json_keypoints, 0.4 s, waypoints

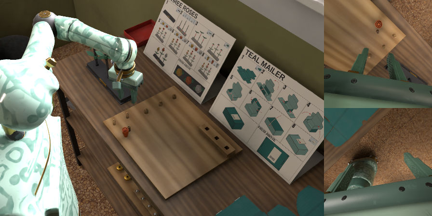R 521 -355 226, 0 0 -100, 0 -100 0, 110. L 345 391 171, 0 0 -100, -79 61 0, 42. Base. Camera 312 -566 1127, 11 67 -73, 99 -17 -1
{"right": {"points": [521.3, -355.2, 345.6, 521.2, -290.3, 225.6, 521.2, -420.3, 225.7]}, "left": {"points": [345.4, 390.6, 291.3, 320.4, 409.8, 171.5, 369.8, 371.8, 171.2]}, "base": [0.0, 0.0, 0.000]}

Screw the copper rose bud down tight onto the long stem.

{"right": {"points": [521.2, -355.1, 345.7, 521.1, -290.1, 225.7, 521.1, -420.1, 225.7]}, "left": {"points": [351.1, 326.3, 228.4, 321.1, 332.4, 108.2, 382.5, 321.9, 108.5]}, "base": [0.1, 0.0, 0.000]}
